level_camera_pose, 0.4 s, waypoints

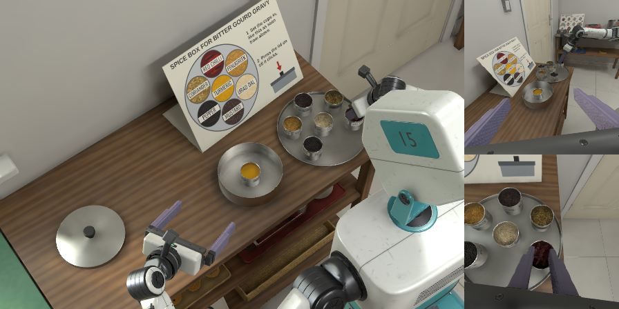R 327 1710 1237, -22 90 38, 87 0 49, 29. L -96 1463 765, 41 44 80, 90 -4 -44, 128. Base. Camera 1785, -2 84 54, 100 2 0
R582928559478590538587500549029 L476866441541544580590496456128 B500500500

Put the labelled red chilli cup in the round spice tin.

R569913555474590535581500559031
